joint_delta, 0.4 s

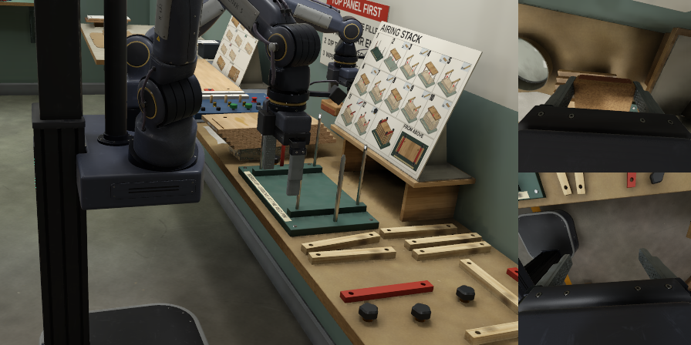R joints 64 0 -2 99 -9 64 -64, 182 -568 215, 0 0 -100, 0 -100 0, 110. L joints -18 59 -9 53 -13 74 22, 622 88 145, 0 0 -100, 8 -100 0, 89. Torso joints 510. Base. Camera -208 -1500 606, 33 87 -36, 94 -32 8

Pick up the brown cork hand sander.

R502498498501502500495500 L498496500506500498501490 B491500500
